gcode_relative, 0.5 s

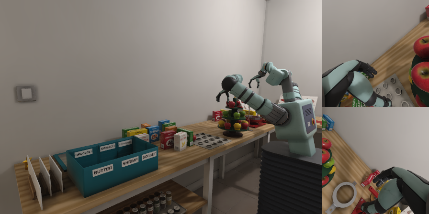R 455 -299 413, 0 0 -100, 100 0 0, 51, tips 12 7 104, 18 71 105, 4 71 105. L 524 86 303, 0 0 -100, -98 -19 0, 62, tips 13 -2 105, 18 -77 105, 4 -77 105. Base. Camera -306 1463 479, 75 -64 -15, -65 -76 1

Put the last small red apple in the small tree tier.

T1 G91 G1 X-0.4 Y0.2 Z0.2 A0.0 B0.0 C0.0 S51.5
T2 G91 G1 X31.5 Y118.4 Z-57.3 A-0.4 B0.0 C-7.6 S62.4
